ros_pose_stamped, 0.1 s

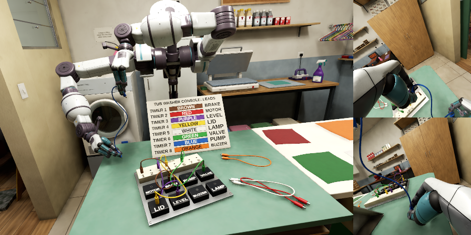R 555 -360 41, 15 82 -55, 99 -9 15, 0, tips 21 45 153, 24 72 154, 9 55 79. L 600 -277 372, 1 -5 -100, -100 0 -1, 0, tips 21 -44 153, 24 -71 155, 9 -56 79. Base. Camera 1442 -127 536, -93 8 -35, 11 99 -7
right_pose: {position: {x: 0.5553, y: -0.3603, z: 0.0405}, orientation: {x: -0.624, y: -0.620, z: -0.392, w: 0.269}}
right_gripper: {position: 0.0000}
right_thumb: {thumb_x: 0.0211, thumb_y: 0.0451, thumb_z: 0.1528}
right_index: {index_x: 0.0241, index_y: 0.0720, index_z: 0.1545}
right_middle: {middle_x: 0.0089, middle_y: 0.0549, middle_z: 0.0789}
left_pose: {position: {x: 0.5995, y: -0.2765, z: 0.3720}, orientation: {x: 0.707, y: -0.706, z: 0.022, w: 0.014}}
left_gripper: {position: 0.0000}
left_thumb: {thumb_x: 0.0211, thumb_y: -0.0440, thumb_z: 0.1527}
left_index: {index_x: 0.0242, index_y: -0.0709, index_z: 0.1546}
left_middle: {middle_x: 0.0090, middle_y: -0.0558, middle_z: 0.0788}
base: {forward: 0.0000, left: 0.0000, turn_left: 0.000}

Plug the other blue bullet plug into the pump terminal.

right_pose: {position: {x: 0.5554, y: -0.3592, z: 0.0743}, orientation: {x: -0.662, y: -0.609, z: -0.360, w: 0.249}}
right_gripper: {position: 0.0006}
right_thumb: {thumb_x: 0.0235, thumb_y: 0.0633, thumb_z: 0.1459}
right_index: {index_x: 0.0272, index_y: 0.0529, index_z: 0.1474}
right_middle: {middle_x: 0.0088, middle_y: 0.0550, middle_z: 0.0789}
left_pose: {position: {x: 0.6129, y: -0.2305, z: 0.3480}, orientation: {x: 0.705, y: -0.707, z: 0.049, w: 0.041}}
left_thumb: {thumb_x: 0.0242, thumb_y: -0.0627, thumb_z: 0.1462}
left_index: {index_x: 0.0273, index_y: -0.0517, index_z: 0.1473}
left_middle: {middle_x: 0.0090, middle_y: -0.0559, middle_z: 0.0789}
base: {forward: 0.0001, left: 0.0001, turn_left: 0.000}
